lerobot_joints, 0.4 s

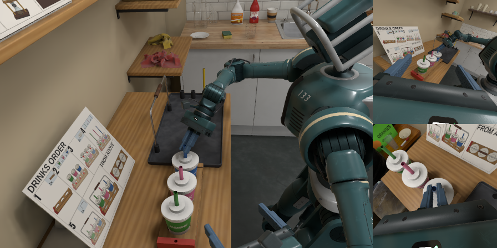R joints 78 21 -79 106 -121 62 33, 474 90 177, 39 56 -73, 82 -57 0, 11. L joints -20 52 72 97 135 -100 131, 279 477 329, 55 -82 -16, -83 -56 0, 110. Torso joints 445. Base. Camera 274 867 827, 20 -80 -57, -98 -20 -5
{"right_j1.pos": 77.9, "right_j2.pos": 20.6, "right_j3.pos": -78.9, "right_j4.pos": 106.3, "right_j5.pos": -121.1, "right_j6.pos": 61.9, "right_j7.pos": 32.7, "right_grip.pos": 10, "left_j1.pos": -20.4, "left_j2.pos": 52.0, "left_j3.pos": 72.0, "left_j4.pos": 97.2, "left_j5.pos": 135.4, "left_j6.pos": -100.5, "left_j7.pos": 131.0, "left_grip.pos": 100, "t1.pos": 445.3, "forward.pos": 0.0, "left.pos": 0.0, "turn_left.pos": 0.0}

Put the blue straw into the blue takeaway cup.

{"right_j1.pos": 77.9, "right_j2.pos": 20.4, "right_j3.pos": -78.9, "right_j4.pos": 105.9, "right_j5.pos": -120.7, "right_j6.pos": 62.1, "right_j7.pos": 32.5, "right_grip.pos": 27, "left_j1.pos": -20.4, "left_j2.pos": 52.0, "left_j3.pos": 72.1, "left_j4.pos": 97.2, "left_j5.pos": 135.4, "left_j6.pos": -100.5, "left_j7.pos": 131.0, "left_grip.pos": 100, "t1.pos": 445.2, "forward.pos": 0.0, "left.pos": -0.2, "turn_left.pos": 0.0}
